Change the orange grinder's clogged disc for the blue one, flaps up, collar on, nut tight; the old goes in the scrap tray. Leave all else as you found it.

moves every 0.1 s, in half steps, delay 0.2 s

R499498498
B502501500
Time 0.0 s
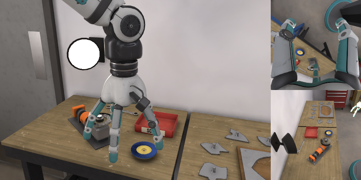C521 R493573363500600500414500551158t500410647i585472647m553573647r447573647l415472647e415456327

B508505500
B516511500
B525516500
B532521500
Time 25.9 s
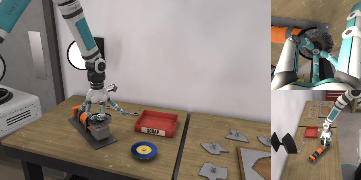C521 R458625476500600500473500404025t500480633i611464631m512516632r488516633l389464631e426472439

Rt500506495i498501502m497495496r504495495l502501501
R501500497500500500500t500508493i495502505m496494494r505494494l505502504
R501498497500478500500t500507495i493502506m496494496r504495496l506502505
R501498497500446500500t500508495i493502506m496494496r504495497l504501503
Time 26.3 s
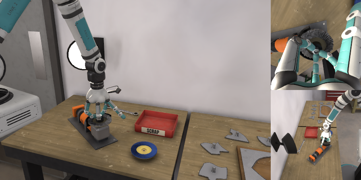C521 R458625476501600500451500413017t500483632i610464631m510513632r491513632l391465632e426472439

R501498497500422500500i494502504l502501502
R501498497500406500500i496501503l501500501
R501498497500400500500t500507495i496501503
R501498497500398500500i495502503r503496497l501500500
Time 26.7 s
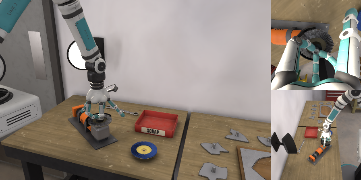C521 R458625476501600500485500401016t500484632i602467638m509514632r491512632l399467640e426472439

R501498497500398500500t500506496i499501501m497494496
R499498498500398500500t500505496i500501500
R499498498498398501500i499500501r503497498
R499498498498398501500i499500500
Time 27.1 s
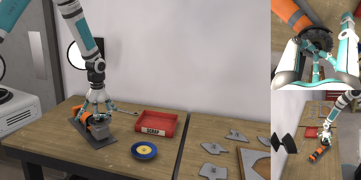C521 R458625476501600500558500419016t500484632i598468641m509514632r491512632l403468642e426472439

R499498498500398500500t500505497m498495497
R499498498500398500500
R499498498500400500500i497501502
R499498498500400500500t500504497i495502503
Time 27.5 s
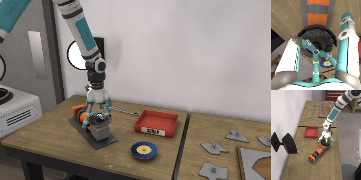C521 R458625475501600500599499484016t500484632i597468641m509514632r491512632l405469643e426472439

R499498498500398500500
R499498498498398501500i498501501r503498498
R499498498498398501500i498500501m499495497
R497498499500398500500
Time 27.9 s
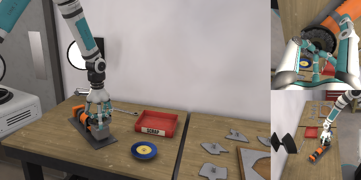C521 R458624476501600500581499558016t500484632i594470643m509514632r491512632l405469643e426472439

R496498498500398500500
R498498497500398500500
R498498497500398500500
R496498498500398500500
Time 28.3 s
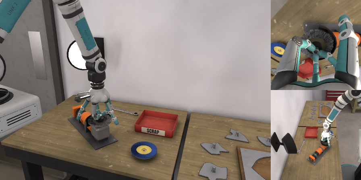C521 R459624476500600500517500599016t500484632i592470644m509514632r491512632l405469643e426472439

R498498497500398500500
R498498497500400500500
R498498497500400500500
R498498497500398500500
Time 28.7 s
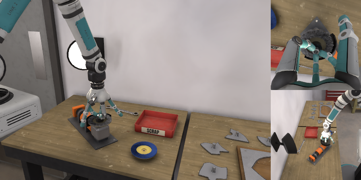C521 R459624476500600500442500581016t500484632i592470644m510513632r491512632l405469643e426472439

R498498497499398498500
R498498497499398498500
R498498497500398500500
R499498496500404500500
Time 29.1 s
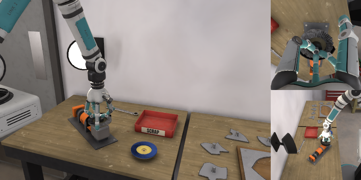C521 R458624476500600500402500517016t500484632i592470644m510513632r491512632l405469643e426472439

R499498496500414500500
R499498496500436500500
R499498496500470500500
hold
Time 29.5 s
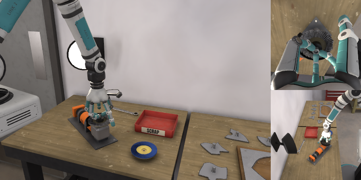C521 R458624476500600500415500447016t500484632i592470644m510513632r491512632l405469643e426472439

hold
Rt500504497l496499497
Rt500501499m499498499r501499499l498500499
R501500497500504500500t500499500m500501500r500501500l499500500
R501500497500512500500m501501500
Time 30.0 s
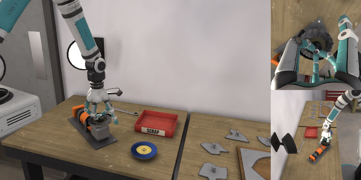C521 R458624476501600500423500436016t500483632i592470644m510513632r491512632l405469643e426472439

R501498497500538500500t500499500m501501500r499501500
R501498497501564502500m501501500r499501500
R501498497501584502500t500497500i504499498m502503500r497503500l497499498
R501498497500596500500t500497499r497504500
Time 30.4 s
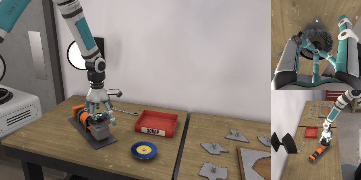C521 R458624476500600500412500453019t500481633i592470644m510514632r491513632l405469643e426472439

R499498498499600498500
R499500498500600500500t500499500i504499497l496498497
R499500498502600499500i509497494l491497493
R501498497502602499500i513496490l491497493
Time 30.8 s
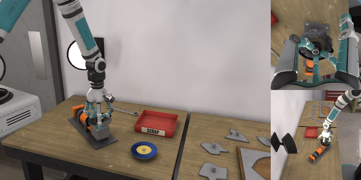C521 R458624476500600500403500524026t500478632i595469643m512517632r488517632l402468641e426472439

R501498497500602500500i511496492l491497493
R501498497500600500500i509497493l493498494
R499498498500600500500l495498495
R499498498500600500500i503499497
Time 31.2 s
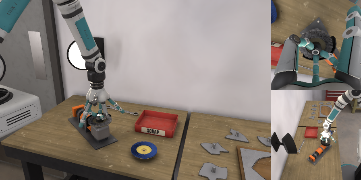C521 R458624475500600500448500585027t500478632i608465633m512517632r488517632l392465633e426472439

R502498499500600500500l498499498
R501500497500602500500i503499497
R499500498502602499500
R499498498502600499500
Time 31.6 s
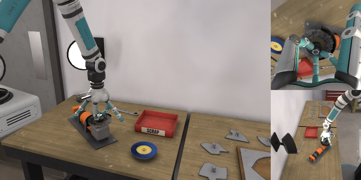C521 R458624476500600499522501597027t500478632i611464631m512517632r488517632l388463629e426472439

R501498497501600502500
R501498497501602502500
R501498497500602500500
R499498498500600500500
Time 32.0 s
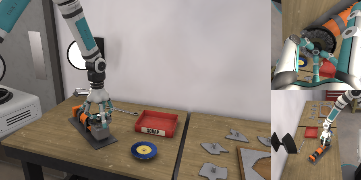C521 R458624476500600500584500554027t500478632i612464630m512517632r488517632l387463629e426472439

R499498498502600499500
R501498497502600499500
R501498497500600500500
R499500498500602500500
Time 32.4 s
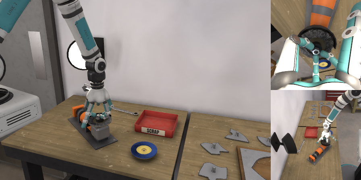C521 R458624476500600500598500479027t500478632i612464630m512517632r488517632l387463629e426472439

R499500498500602500500
R501498497500600500500
R501498497500600500500
R499498498502600499500
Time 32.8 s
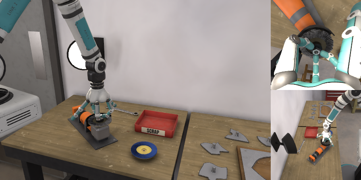C521 R458624476500600500555500416027t500478632i612464630m512517632r488517632l387463629e426472439

R499498498502600499500i501500499
R501498497500592500500t500504500m498497500r502497500
R501498497500582500500t500505500r503496500
R499500498500554500500t500505500m497497500
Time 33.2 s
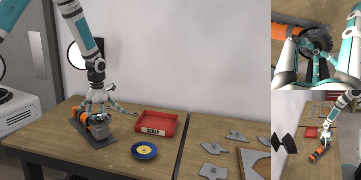C521 R458624476500600500482500402027t500478632i611464631m512517632r488517632l387463629e426472439

R499500498500522500500t500501500m499499500r500499500
Rt500504497i500500499m497496497r502496497l503501503
Rt500508493i497501502m495493494r505493494l506502505
R501498497500478500500t500509493i495502504m494492494l506502505
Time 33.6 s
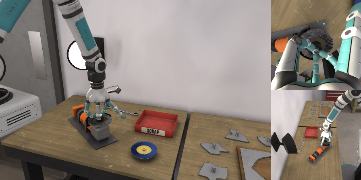C521 R458624476500600500450500413019t500483632i610464631m511514632r490514632l387463629e426472439

R501496497500446500500t500508495i495502504l506502505
R499496498500420500500t500506496i497501502m496495496r504496496l506502505
R499496498500406500500t500507495i499500501m495494495r505495496l506502505
R499496498500400500500l506502504
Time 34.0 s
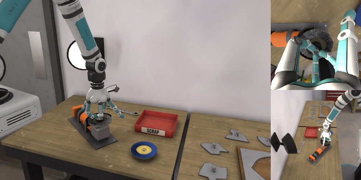C521 R458624476500600500476500403016t500485631i601468639m510513632r490513631l394465635e426472439

R499496498500398500500i501499499l506502504
R499496498500398500500
R499498498500398500500t500506496r505495496l505502503
R499498498501398502500
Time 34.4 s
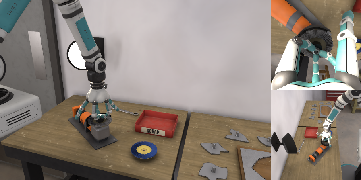C521 R458624476501600500550499414016t500485631i599468641m510513632r490513632l402468641e426472439

R499496498500398500500r505496496l503501502
R499498498500398500500t500505496m496494495l503501501
R499498498500398500500
R499498498500400500500t500505497m496495496l502501501
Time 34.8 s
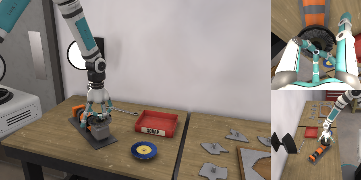C521 R458624476501600500597499475016t500485631i597468642m510513632r490513632l406469643e426472439

R498498497500400500500l503501501
R498496497500398500500
R499498498500398500500
R499498498500398500500
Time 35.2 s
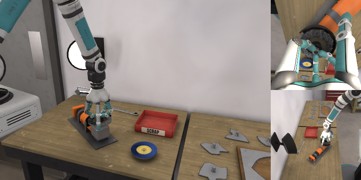C521 R458624476500600500587500550017t500485632i597468642m510513632r490513632l410471644e426472439

R498496497500398500500t500504497r505497497
R498498497499398498500
R498498497499398498500
R498498497500398500500m497495496r504497497
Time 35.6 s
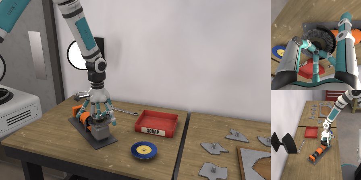C521 R458624476500600500526500596017t500485632i597468642m509514632r490513632l411471645e426472439

R498498497500400500500
R499498498500400500500
R499498498500398500500
R498498497500398500500
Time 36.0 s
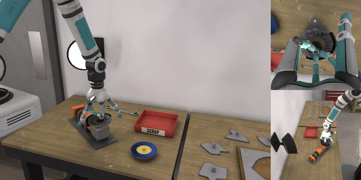C521 R458624476500600500451500587017t500485632i597468642m509513632r490513632l411471645e426472439

R498498497500398500500
R498498497499398498500
R499498498499398498500m496496496r505496496
R499498498500398500500
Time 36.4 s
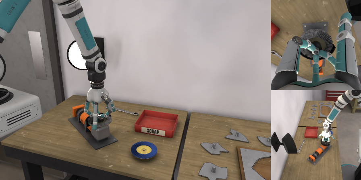C521 R458624476500600500404500527017t500484632i597468642m510513632r490513632l411471645e426472439

R501498497500404500500t500506496m495495496
R501498497500414500500
R499498498500436500500
R499498498500470500500
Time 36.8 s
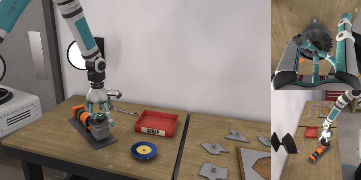C521 R458624476500600500408500461016t500484632i597468642m509513631r490513632l411471645e426472439

hold
hold
Rt500504497m497496497r504497497
R499498498500502500500t500502499i501500499m499498499r502499499
R499498498500504500500t500499500i501500500m500501500r500501500
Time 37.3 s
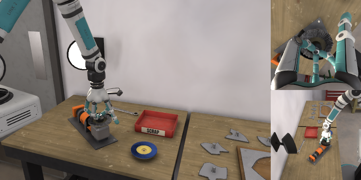C521 R458624476500600500423500436016t500484632i597468642m510513632r490513632l411471645e426472439

R501498497500510500500i501500500m500501500
R501498497500536500500t500499500r499501500
R499498498500562500500t500499500m500501500
R499498498500582500500t500497500i503499498m501503500r498502500l497499499
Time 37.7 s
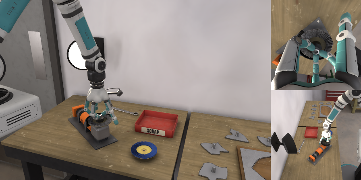C521 R458624476500600500418500443019t500483632i597468642m511514632r490514632l411471645e426472439

R501498497502596499500t500496500m502503500
R501500497502600499500t500497499i503499498
R499498498500600500500t500499500i506498496m501501500l494498496
R499498498500600500500i506498496l487496492
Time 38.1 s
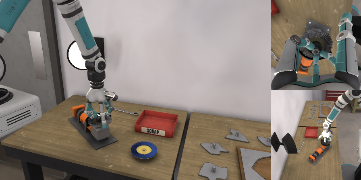C521 R458624476501600500400501505025t500479632i597468642m512516632r488516632l408470644e426472439

R501498497500600500500i511497492r499501500l487496492
R501500497500600500500i507498494l488496492
R501500497500600500500l491497493
R499498498502600499500i504499496l494498494
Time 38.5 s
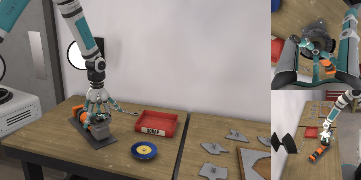C521 R458624476500600499432501573026t500479632i605466636m512517632r488517632l396466636e426472439

R499498498502600499500i505498496
R499498498501600502500l497499497
R501498497501602502500l498499498
R501498497500602500500i504499496
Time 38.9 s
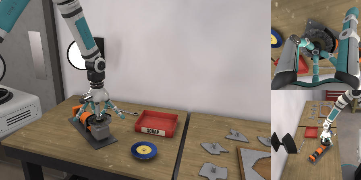C521 R458624476500600500502500600027t500479632i606466635m512517632r487517632l391465633e425472439

R501498497500600500500i504499496l496499496
R499498498500600500500
R499498498500600500500i502499498
R501500497502600499500
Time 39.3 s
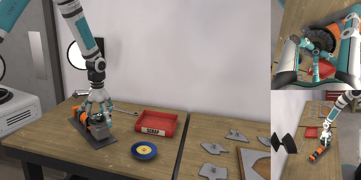C521 R458624476500600500572500570027t500479632i608465633m512517632r487517632l390464632e426472439

R501500497502600499500
R501498497500598500500t500502500i505499496m499499500r501499500l498499498
R499498498500588500500t500505500m497496500r503496500
R499498498500570500500i504499496
